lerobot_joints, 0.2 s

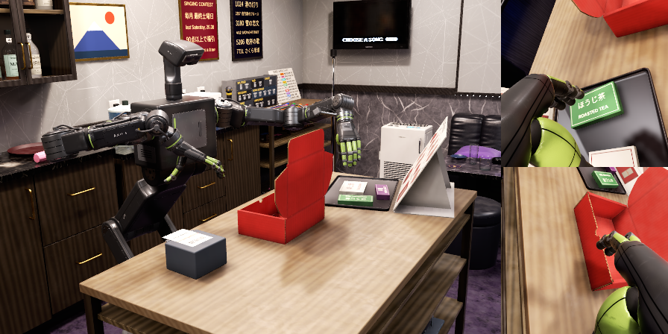R joints 92 78 -78 124 108 -66 -16, 371 -232 154, 0 -1 -100, 47 88 -1, 96, tips 15 -36 106, 21 129 107, 4 130 108, -12 131 104, -31 125 83. L joints 72 59 -53 79 95 -77 -32, 549 343 134, 0 1 -100, -67 74 0, 96, tips 15 12 123, 21 -106 124, 4 -106 125, -12 -107 122, -28 -104 102. Torso joints 347. Base. Camera 1537 -1261 592, -65 72 -25, 75 67 -3
{"right_j1.pos": 92.1, "right_j2.pos": 78.3, "right_j3.pos": -78.5, "right_j4.pos": 124.2, "right_j5.pos": 107.8, "right_j6.pos": -65.7, "right_j7.pos": -16.5, "right_grip.pos": 100, "right_thumb_x.pos": 15.2, "right_thumb_y.pos": -36.3, "right_thumb_z.pos": 106.4, "right_index_x.pos": 20.8, "right_index_y.pos": 129.4, "right_index_z.pos": 106.9, "right_middle_x.pos": 3.7, "right_middle_y.pos": 130.2, "right_middle_z.pos": 108.2, "right_ring_x.pos": -12.2, "right_ring_y.pos": 130.6, "right_ring_z.pos": 104.0, "right_little_x.pos": -30.8, "right_little_y.pos": 125.2, "right_little_z.pos": 83.0, "left_j1.pos": 72.0, "left_j2.pos": 58.7, "left_j3.pos": -53.2, "left_j4.pos": 79.1, "left_j5.pos": 95.3, "left_j6.pos": -77.1, "left_j7.pos": -32.0, "left_grip.pos": 100, "left_thumb_x.pos": 15.5, "left_thumb_y.pos": 12.1, "left_thumb_z.pos": 123.1, "left_index_x.pos": 20.9, "left_index_y.pos": -105.6, "left_index_z.pos": 124.2, "left_middle_x.pos": 3.6, "left_middle_y.pos": -106.2, "left_middle_z.pos": 125.0, "left_ring_x.pos": -12.2, "left_ring_y.pos": -106.6, "left_ring_z.pos": 121.6, "left_little_x.pos": -28.4, "left_little_y.pos": -104.2, "left_little_z.pos": 102.4, "t1.pos": 347.5, "forward.pos": 0.0, "left.pos": 0.0, "turn_left.pos": 0.0}

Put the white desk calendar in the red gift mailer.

{"right_j1.pos": 92.2, "right_j2.pos": 78.2, "right_j3.pos": -78.4, "right_j4.pos": 124.2, "right_j5.pos": 107.8, "right_j6.pos": -65.7, "right_j7.pos": -16.5, "right_grip.pos": 100, "right_thumb_x.pos": 14.2, "right_thumb_y.pos": -36.6, "right_thumb_z.pos": 105.7, "right_index_x.pos": 20.7, "right_index_y.pos": 129.4, "right_index_z.pos": 107.0, "right_middle_x.pos": 3.6, "right_middle_y.pos": 130.3, "right_middle_z.pos": 108.1, "right_ring_x.pos": -12.1, "right_ring_y.pos": 130.6, "right_ring_z.pos": 103.9, "right_little_x.pos": -30.7, "right_little_y.pos": 125.3, "right_little_z.pos": 82.8, "left_j1.pos": 71.4, "left_j2.pos": 61.8, "left_j3.pos": -55.4, "left_j4.pos": 83.0, "left_j5.pos": 91.9, "left_j6.pos": -72.2, "left_j7.pos": -22.0, "left_grip.pos": 100, "left_thumb_x.pos": 15.5, "left_thumb_y.pos": 12.1, "left_thumb_z.pos": 123.1, "left_index_x.pos": 20.9, "left_index_y.pos": -105.0, "left_index_z.pos": 124.6, "left_middle_x.pos": 3.6, "left_middle_y.pos": -106.3, "left_middle_z.pos": 125.0, "left_ring_x.pos": -12.2, "left_ring_y.pos": -106.8, "left_ring_z.pos": 121.5, "left_little_x.pos": -28.8, "left_little_y.pos": -104.0, "left_little_z.pos": 102.4, "t1.pos": 347.0, "forward.pos": 0.0, "left.pos": -0.1, "turn_left.pos": 0.0}
